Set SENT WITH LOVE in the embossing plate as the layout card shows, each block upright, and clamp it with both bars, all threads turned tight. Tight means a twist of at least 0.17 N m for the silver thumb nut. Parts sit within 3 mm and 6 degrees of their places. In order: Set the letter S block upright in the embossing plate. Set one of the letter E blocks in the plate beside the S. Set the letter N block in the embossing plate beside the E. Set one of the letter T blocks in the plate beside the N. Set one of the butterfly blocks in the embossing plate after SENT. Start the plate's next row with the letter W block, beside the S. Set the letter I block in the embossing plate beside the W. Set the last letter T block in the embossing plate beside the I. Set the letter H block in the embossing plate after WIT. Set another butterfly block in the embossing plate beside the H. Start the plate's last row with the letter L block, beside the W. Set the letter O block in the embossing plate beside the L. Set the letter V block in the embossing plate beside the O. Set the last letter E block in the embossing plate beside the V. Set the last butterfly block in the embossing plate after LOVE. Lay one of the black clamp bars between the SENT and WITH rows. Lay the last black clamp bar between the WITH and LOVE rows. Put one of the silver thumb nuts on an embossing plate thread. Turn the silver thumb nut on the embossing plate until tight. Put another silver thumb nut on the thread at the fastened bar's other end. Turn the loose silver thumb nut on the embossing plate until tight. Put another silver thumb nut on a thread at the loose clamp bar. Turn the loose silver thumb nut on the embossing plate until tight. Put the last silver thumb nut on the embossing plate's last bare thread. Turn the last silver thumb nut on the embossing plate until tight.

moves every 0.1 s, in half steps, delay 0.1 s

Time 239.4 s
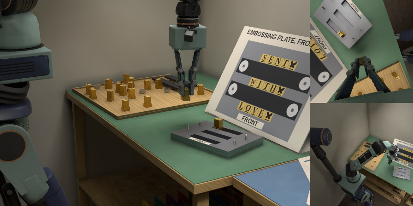C516 R526593612499600501405499470015e465465590

R584502410501452497500
R575506417501456497500
R558522436499466496500
R537540460499478496500
R518544483499488498500
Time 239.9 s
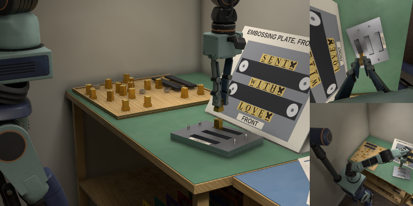C516 R547596588499600501424500435015e472481577

R507538496
R501526502
R499514503
hold
R500500500
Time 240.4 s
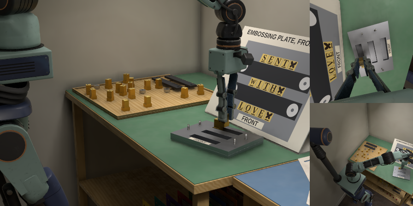C516 R549605586500600500428500431015e475488576

hold
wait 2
R499504503
R497506503
R496508501
R498508501499500498500
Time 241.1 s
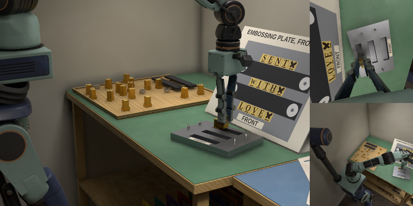C516 R549606586500600500428500431015e475488576

R498512501
R498514501
R499514503
R499510503
hold
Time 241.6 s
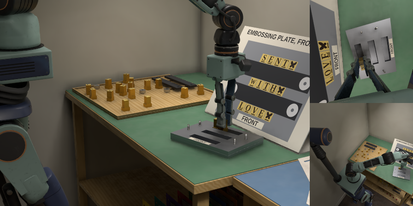C516 R548609587501600500428500431015e476489576

hold
R500500500
hold
R500502500500500500510
R500502500500500500509
hold
R500500500
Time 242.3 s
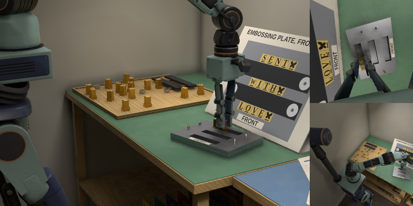C516 R548609587501600500428500431023e476489576

hold
hold
R500486500
R498470501500502500500
R491450510500510500500
R476442523500522500508
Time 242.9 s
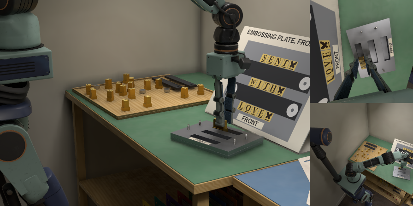C516 R548606587501600500428500431025e475487576

R450458551501544502500
R425478576499566503500
R412494589499578503500e472430560
R409498592500582500500e471436565
R406500591501582502500
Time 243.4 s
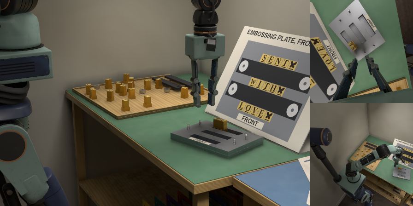C516 R533597602501600500404501471033e468470586

R407498593501582502500
R407498593499582503500
R404498596499584503500
R409500592501584502500
R407500593501584502500
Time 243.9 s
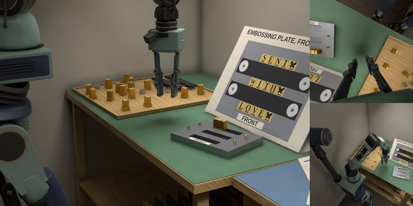C516 R507597628501600500411501546033e459456609

R407500593501584502500
R410500594500582500500
R409500592500582500500
R408500595501584502500
R411502592501580502500
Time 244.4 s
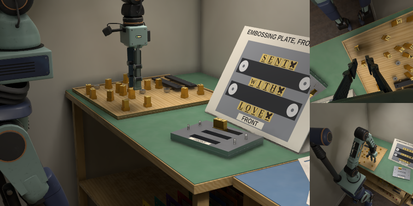C516 R482597653501600500470500596033e447449633

R416506588500576500500
R431514570500562500500
R451520548501542502500
R475516525501522502500
R491510510
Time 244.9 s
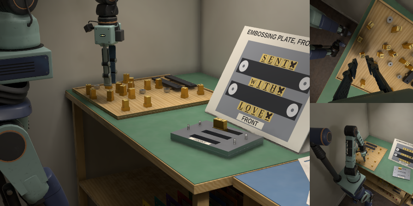C516 R461600674500600500532500595033e434450651

R499504503503502501500
hold
R502500499500500500500
R500500500
hold
